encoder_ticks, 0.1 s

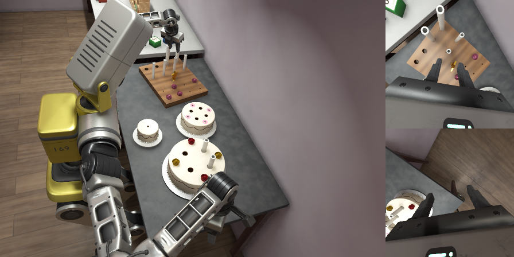R joints 145 83 -125 114 -83 102 -115, 360 -404 269, 12 -8 -99, -57 -82 0, 80. L joints 101 84 -92 85 -104 86 -134, 434 581 216, 23 24 -94, 71 -70 0, 38. Torso joints 343. Base. Camera 105 -681 1062, 26 62 -74, 96 -23 14
3698,2990,628,3349,1099,3208,737,80,3202,3002,998,3013,869,3023,519,38,343,0,0,2048

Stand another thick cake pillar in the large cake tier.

3697,2991,626,3350,1098,3207,737,80,3237,2991,938,2885,877,2978,456,38,344,0,0,2048
